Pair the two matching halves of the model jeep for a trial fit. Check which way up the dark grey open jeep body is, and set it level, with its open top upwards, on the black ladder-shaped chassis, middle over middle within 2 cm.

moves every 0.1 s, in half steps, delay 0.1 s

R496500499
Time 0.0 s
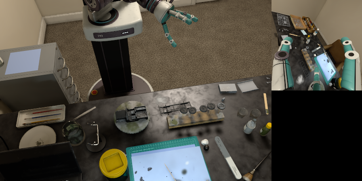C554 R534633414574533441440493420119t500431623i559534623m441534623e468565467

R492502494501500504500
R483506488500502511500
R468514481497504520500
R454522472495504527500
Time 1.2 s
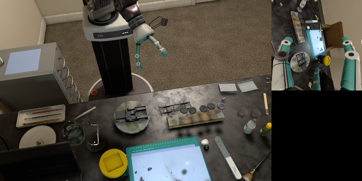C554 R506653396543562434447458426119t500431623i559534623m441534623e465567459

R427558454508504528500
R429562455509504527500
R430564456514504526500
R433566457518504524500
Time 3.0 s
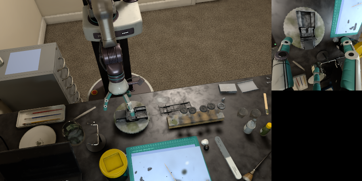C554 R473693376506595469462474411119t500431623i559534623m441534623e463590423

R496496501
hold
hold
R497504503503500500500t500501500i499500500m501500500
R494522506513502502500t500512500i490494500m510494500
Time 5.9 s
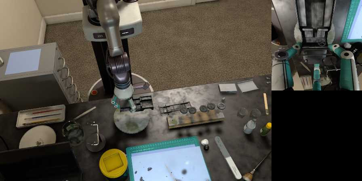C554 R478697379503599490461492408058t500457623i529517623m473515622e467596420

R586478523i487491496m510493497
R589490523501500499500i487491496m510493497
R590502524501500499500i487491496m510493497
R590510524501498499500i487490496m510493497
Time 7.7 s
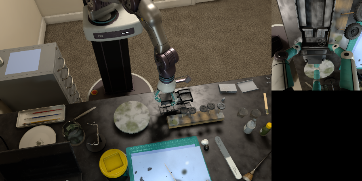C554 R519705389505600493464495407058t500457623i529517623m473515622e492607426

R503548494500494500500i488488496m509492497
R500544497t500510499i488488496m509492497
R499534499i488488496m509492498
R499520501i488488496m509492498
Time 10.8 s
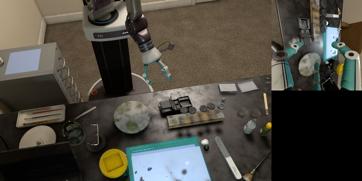C554 R513680399539577449461463416080t500453623i540523623m460523623e481581441

hold
R497498500
hold
hold
R497500500
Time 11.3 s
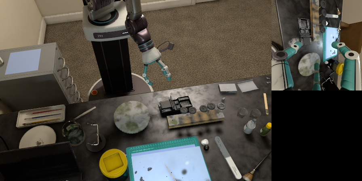C554 R513680399539577449461463416080t500453623i540523623m460523623e481581441

hold
hold
hold
hold
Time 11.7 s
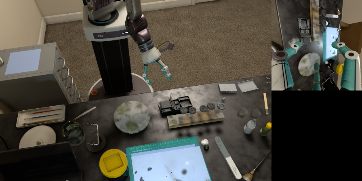C554 R513680399539577449461463416080t500453623i540523623m460523623e481581441

hold
hold
hold
hold
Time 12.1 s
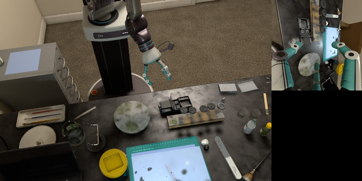C554 R513680399539577449461463416080t500453623i540523623m460523623e481581441

done
